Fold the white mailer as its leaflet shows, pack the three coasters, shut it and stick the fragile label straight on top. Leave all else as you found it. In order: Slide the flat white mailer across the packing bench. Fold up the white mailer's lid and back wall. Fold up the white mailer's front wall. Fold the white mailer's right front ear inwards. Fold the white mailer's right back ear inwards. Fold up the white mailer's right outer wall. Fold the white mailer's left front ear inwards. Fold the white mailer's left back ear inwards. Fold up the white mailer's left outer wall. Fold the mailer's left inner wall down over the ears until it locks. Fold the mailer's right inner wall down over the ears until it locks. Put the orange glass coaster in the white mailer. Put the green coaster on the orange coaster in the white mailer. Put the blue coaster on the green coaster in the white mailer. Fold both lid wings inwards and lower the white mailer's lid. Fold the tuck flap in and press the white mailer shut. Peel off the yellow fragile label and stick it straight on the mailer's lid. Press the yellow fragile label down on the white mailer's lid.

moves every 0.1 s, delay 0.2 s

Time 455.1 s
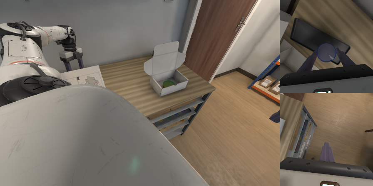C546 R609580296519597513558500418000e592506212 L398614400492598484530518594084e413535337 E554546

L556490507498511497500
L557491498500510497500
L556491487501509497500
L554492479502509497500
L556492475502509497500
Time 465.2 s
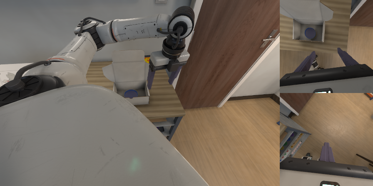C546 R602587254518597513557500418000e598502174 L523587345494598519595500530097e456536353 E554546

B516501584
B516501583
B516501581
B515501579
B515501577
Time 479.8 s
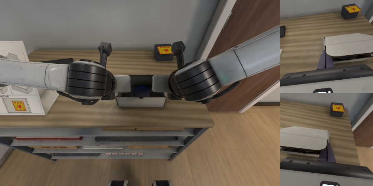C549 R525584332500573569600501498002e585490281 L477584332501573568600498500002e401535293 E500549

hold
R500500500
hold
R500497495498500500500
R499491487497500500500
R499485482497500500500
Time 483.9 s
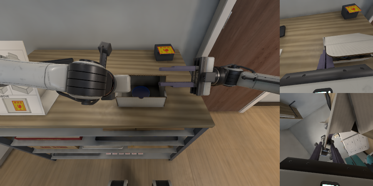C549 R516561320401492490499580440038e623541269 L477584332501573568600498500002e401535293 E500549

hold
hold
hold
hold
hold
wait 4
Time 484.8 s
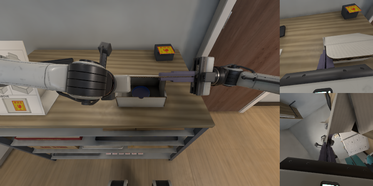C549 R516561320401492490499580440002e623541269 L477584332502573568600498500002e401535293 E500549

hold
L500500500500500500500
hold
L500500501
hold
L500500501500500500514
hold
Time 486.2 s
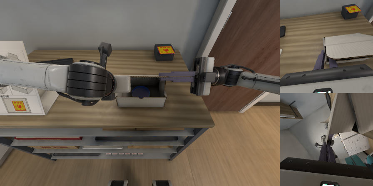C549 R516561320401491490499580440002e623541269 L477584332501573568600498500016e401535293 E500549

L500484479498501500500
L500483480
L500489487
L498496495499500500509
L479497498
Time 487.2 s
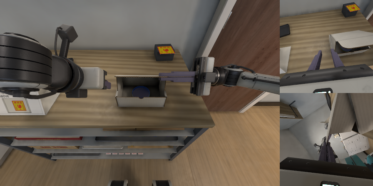C549 R516561320401491490499580440002e623541269 L463574325510578562599493492049e385532281 E500549

L511484542489528481500
L517488539489526482518
L529495533490524484500
L540502527492521486515
L549508523493519488500
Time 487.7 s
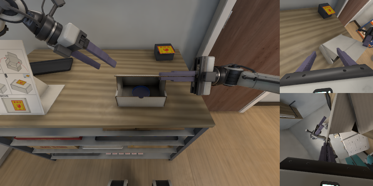C549 R516560320401491490499580440002e623541269 L467566346558577526578457454091e378536273 E500549

L553511522493518489506
L550512519493515490500
L545512516494513491500
L542514511496511493496
L542518505497508495500
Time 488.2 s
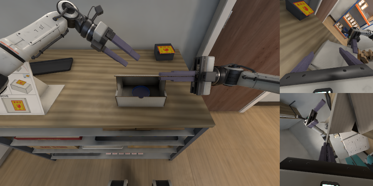C549 R516560320401491490499580440002e623541269 L496571358578561489544433440112e412543298 E500549

L539522500498504497489
L535525494
L528524490500498502500
L518520488501497503500
L509513490501498502500
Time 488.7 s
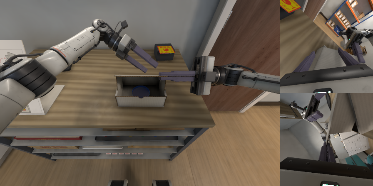C549 R516560320401491490499580440002e623541269 L516582356580557481536429439101e430549301 E500549

L503506495
hold
hold
R501506497514501500500
R501512495528501500500
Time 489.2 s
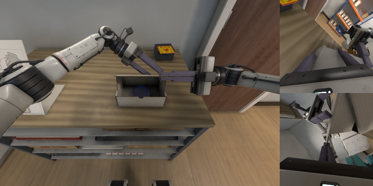C549 R516560320401491490499580440002e623541269 L519585353579559483538430439101e427551301 E500549

R501514495533501500500 L500501499
R500515497534501500500e500504499
R501515498535501500500
R501515500535501500500
R501515502535501500500
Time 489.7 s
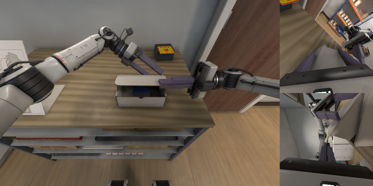C549 R516568317401498487499600493002e624545267 L518586353579559483538430439101e427552300 E500549

R501514504535500500500
R501514506534500500500
R500513507534501500510
R500512509534501500508e499505500
R500511509530500500515e498503502
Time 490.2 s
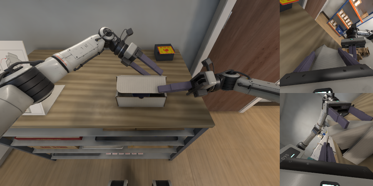C549 R516576319401507489500585553002e623549267 L518586353579559482538430439101e427552300 E500549

R501507506506501498500
R501504502481502496519
R501503501470503494500
R501503501467503494515
R501503500466503493500
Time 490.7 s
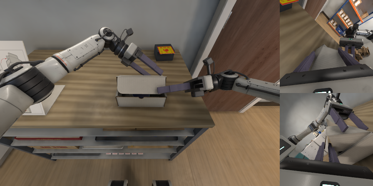C549 R516580321401512490504582558025e623549268 L518586353579559483538430439101e427552300 E500549

R501503500466503492508
R501503500467505492500e499485504
R501502500468506491515
R501503499468507490500 L500501500501500501500
R501503499468509490516 L500502499502501501500
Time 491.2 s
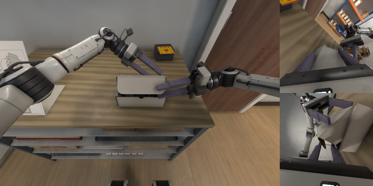C549 R517581320402518487518598500051e622544270 L518586353579559483538431439101e427552300 E500549

R501507499471514489500 L500502499502501501500
R500510500475520488500 L500503498503501502500
R499515500480525490500 L500503498503501502500
R499517501485527492500 L500503499502501501500
R500513503491518495500
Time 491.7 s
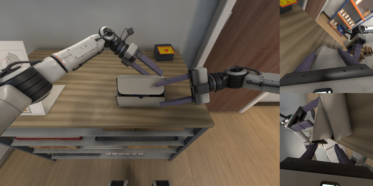C549 R516585318405532503525579444072e626535264 L519587353578561485539434435101e425551300 E500549

R502506505496508498500
hold
hold
R502508503498503500500 L500503497502501502496
R502512501 L500504496505502503494
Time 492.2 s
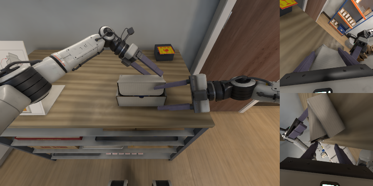C549 R516587318408536514520574436072e628534260 L519587353578561486539436434102e425551300 E500549

R502513500499504500500 L500505496505502503500
R502512500 L500504496505502503500
R502511500 L502503495504503501500
R502510500 L502502496503503500500
L503502497502503500500
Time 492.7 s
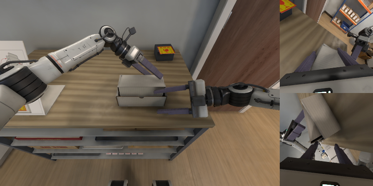C549 R516592316408536516518575436072e629537259 L518588352575566491539446425096e422551300 E500549

R502503502 L503502497501502500500
R503500497 L503501497500502499497
R506496491 L503501497500502499500
R515489488 L503501497501502500491
R524483488 L502501498503502499485
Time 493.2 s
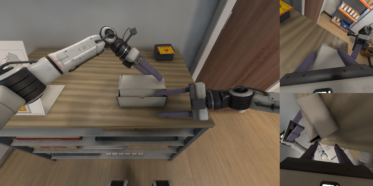C549 R517593314408536517517574435072e629538258 L519589351575566491536448422096e422551299 E500549

R530481490 L503502498508507498500
R529482491 L505505498515511498500
R518489494 L506510496520513499500
L505511497521512499500
L502507499514507500500
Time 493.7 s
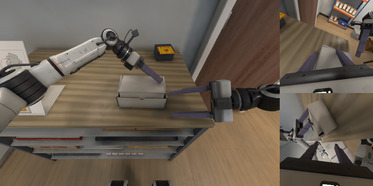C549 R530584309409536518517574435072e635536242 L521590350575565493525462411081e421553299 E500549

L500503500506503500500
hold
hold
hold
hold
R504490519503506498488 L495491503
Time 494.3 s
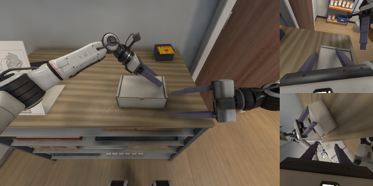C549 R530584309408536517517574435072e635536240 L523591349576565496515476404081e419555298 E500549

R509481540506512496482 L490479505501500501488
R512485556508514495500 L485471506501499501500
R514494565509514494476 L480474505501500503477
R516500570508514494500 L466483506502500506500
R517501571508514495484 L450492506503500509488
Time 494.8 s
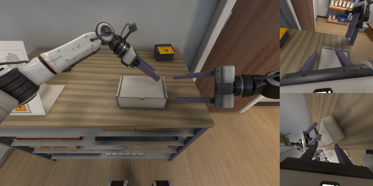C549 R535579331416540538511580441058e634533246 L516581351574567497516478404057e416549298 E500549

R517501571509515495500 L440498506504500510500
R517501571509515495494 L438500505504501511488
R517501571508515494500 L437500505504501512500
R518501571508515494494 L437499505504501512488
R518501570509515494500 L437499506504500512500
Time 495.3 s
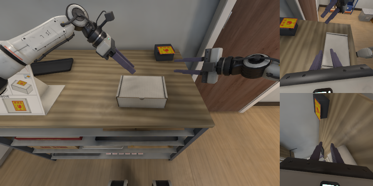C549 R544579369433539564505587451036e626530264 L485579354560580503519489402033e402542293 E500549

R518504568509515495500 L437500506505500512500
R516509561509515495500 L437499505505500512500
R514514550508514495500 L441499505504500512500
R508511529505509496500 L464500503
R504506510 L488500501500500503500
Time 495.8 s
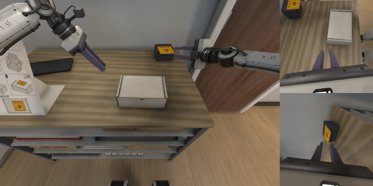C549 R552581401454534582502593463030e615533279 L454578357544590510520501402021e392538287 E500549

hold
hold
hold
hold
R495508509 L501500500
R490515518
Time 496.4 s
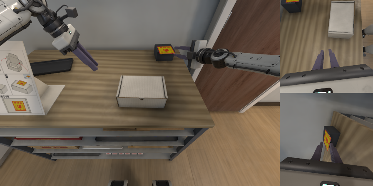C549 R554583406459532585503594466030e610535283 L448578358539591510520502402021e390536285 E500549

R489515520
R492510517
R493507514
R494506513
R496503508
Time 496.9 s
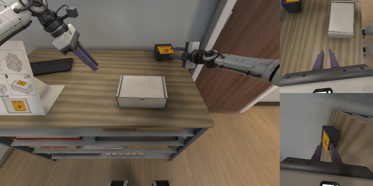C549 R549589414459532585503594466030e601545290 L448578358539591510520503402021e390536286 E500549

hold
hold
R501500500500500500470
hold
hold
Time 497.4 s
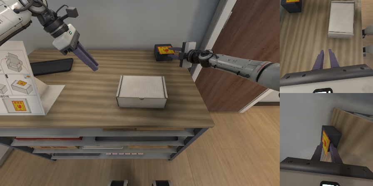C549 R548590417459532585503594466030e599546291 L448578358539591510520502402021e390536285 E500549

hold
hold
hold
hold
hold
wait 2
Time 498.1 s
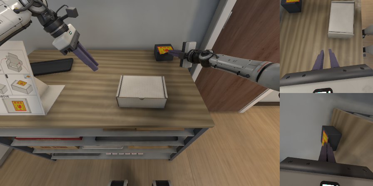C549 R548589417459532586503594466000e599546291 L448578358539591510520503402021e390537286 E500549

hold
hold
R499501499494500500500
R499499499490500499500
R499497499488499499500
R499495499488499499500
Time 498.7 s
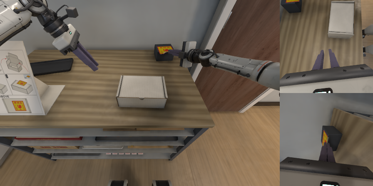C549 R548589417459536584503592462000e597540293 L448578358539591510520502402021e390537285 E500549

R499493499491500499500
R499490498494500500500
R499483497497500500500
R500475496
R500463496505499501500
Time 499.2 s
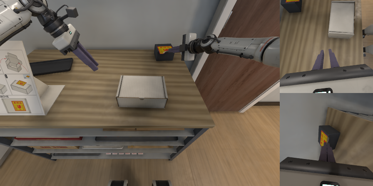C549 R548588417460552576504583445000e590529295 L448579358539591510520502402021e390536285 E500549

R500457495508499502500
R500456494509499502500
R500459495509500501500
R500481495
R500497500501499501500
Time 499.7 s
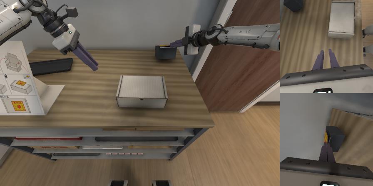C549 R548572415460546579504587451000e595519291 L448578358539591510520502402021e390536286 E500549

hold
hold
hold
R500500500
B497500495
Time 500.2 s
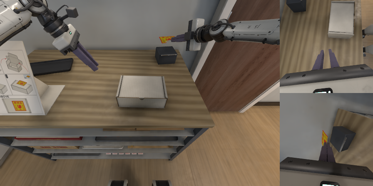C549 R548570414459544580504588453000e596519291 L448579358539591510520502402021e390537286 E500549

B487500482
R501499499 B474501464
R503498497 L502498498 B464502449
L502498499 B459502442
B459502444
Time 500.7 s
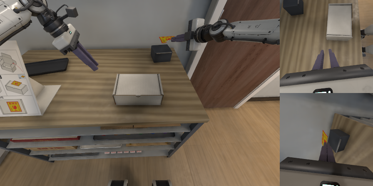C549 R548570414459545580504588453000e598519286 L448579358539591510520502402021e392536285 E500549

B466501453
B478501468
B491500486
R497502503 L498502501
hold
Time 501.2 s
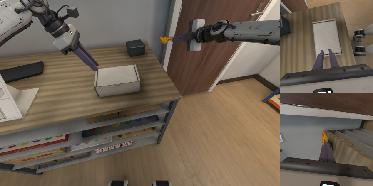C549 R548569414459544580503588453000e596519291 L448578358539592510520503402021e390537286 E500549

hold
hold
L500500500
hold
hold
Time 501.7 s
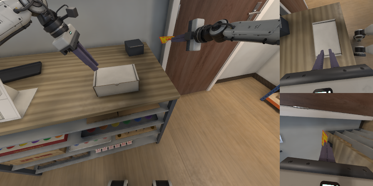C549 R548570414459544580504588453000e596519291 L448578358539591510520502402021e390536285 E500549

R494483495509499501500
R485468488518498501500
R474473478515498502500
R464487470506498502500
R459496466501498501500
R458499464500498501500
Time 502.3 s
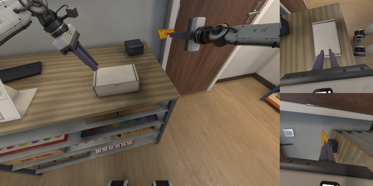C549 R540560407457528586503595470000e601514286 L448578358539591510520502402021e390537285 E500549

R458501464499498501500e490482498
R458501465499498501500e493491500
R457500465499498502500e494497502
R457501464499498502500e495502504
R457501464499497501500e492501505
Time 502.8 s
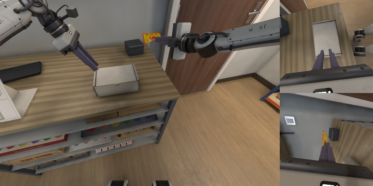C549 R519560389454528584502595470000e596505285 L448579358539591510520502402021e390537285 E500549

R458500465499497501500e485497506
R458501465498498501500e479493507
R459502466498498500500e475491507
R461505468497497500500e473490506
R464511470495497499500e471492506
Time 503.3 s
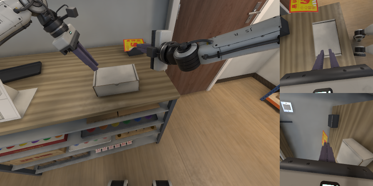C549 R496560370450529582501595467000e589504288 L448578358539591510520502402021e390536285 E500549

R472522477490498496500
R481533484487498494500
R491537492489499494500
R498537497493499496500
R500532500e494517509
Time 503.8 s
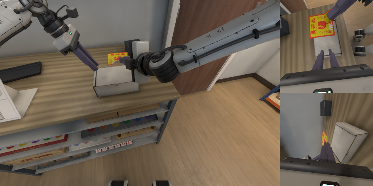C549 R479572355449544574508588453000e572500292 L448579358539591510520502402021e390537285 E500549

R501526501
R500520500
R500514500
R500507500
R500502500
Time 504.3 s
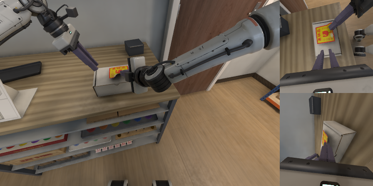C549 R478586355450548572511586450000e571508296 L448578358539591510520502402021e390536285 E500549

hold
hold
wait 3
R500500501
hold
hold
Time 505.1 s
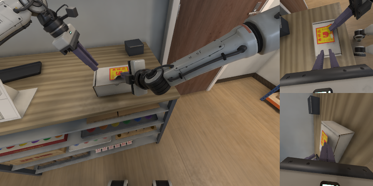C549 R478587355450548572511586450000e571509296 L448578358539591510520502402021e390536285 E500549

hold
R500500499 L516506506
R500500498 L533513512
R501500498500499500500 L540516514
R500500497 L536515514
R500500498500499500500 L524514509
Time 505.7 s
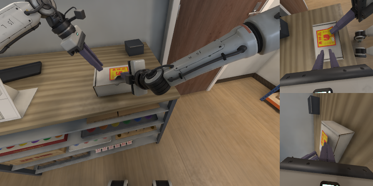C549 R478587355450548572511586450000e571509296 L457582361539591510520502402021e397538291 E500549

L513514505
R500500500 L505513502
R500500500500500500510 L501512501
L499508500
hold
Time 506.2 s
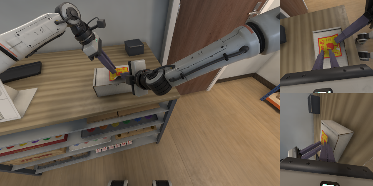C549 R479587354449549571511586450000e572509296 L467589364539591510520502402022e403540294 E500549

hold
hold
hold
hold
R500499499
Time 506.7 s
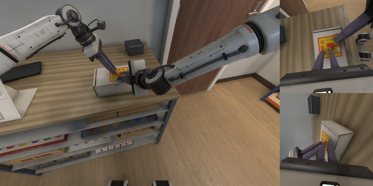C549 R479587355449548571511586450010e572509296 L467589365540591511520503402021e402541294 E500549

R500498501
R500499501
R501499500
R504497495
R507493490500500500511
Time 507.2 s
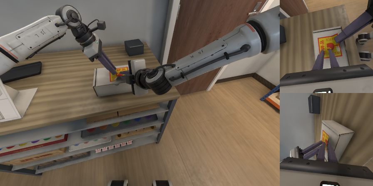C549 R478586354449548571511586450010e572508296 L467589365540591511520503402021e402541294 E500549

R510490487
R512488485500500500530 L499505500
R511483485e511480488 L499500500
R510477486 L502496500
R509470486 L515495503
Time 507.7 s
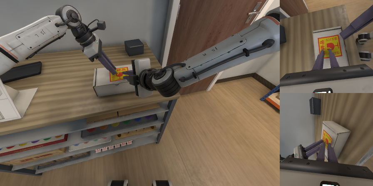C549 R483581348449548571511586450026e578502291 L467589365540591511520503402021e402541294 E500549

R509468488 L527497506
R506479493 L522504505
L507510502
L499508500
hold
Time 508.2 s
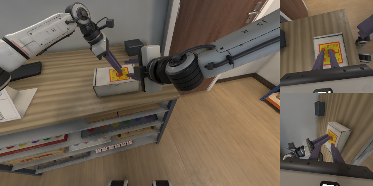C549 R488568342449548571511586450040e582492284 L474589366539592510520502402021e408540297 E500549

R500501501 L498501500
L501496500
L515495503
L528496506
L521504505
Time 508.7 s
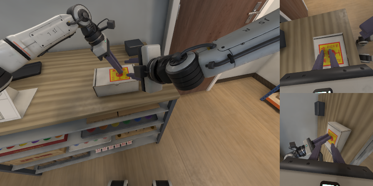C549 R488568342449548571511586450040e583492283 L476588366539591510520502402021e411539297 E500549

L507510502
L500508500
hold
L499501499
L500496497
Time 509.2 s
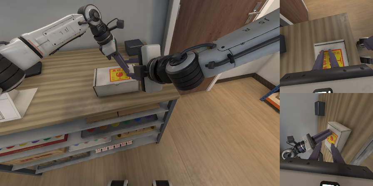C549 R487568342449548571511586450040e582492284 L483590368539591511520503402021e415540299 E500549

L503495484
L506497472
L503505478
L501510492
L500508500
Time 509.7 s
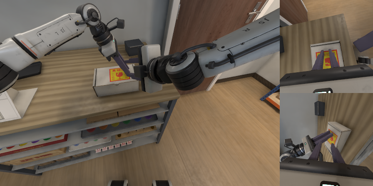C549 R487568342449548571511586450040e582492284 L484588360539591511520503402021e409540297 E500549

hold
L500500501
L498496500
L485494497
L472496495
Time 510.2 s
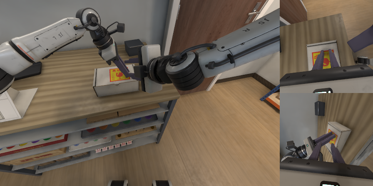C549 R487568342449548571511586450040e582492284 L484590360539591511520503402021e409541297 E500549

L478504496
L493510498
L501508500
L501505500
L501500500
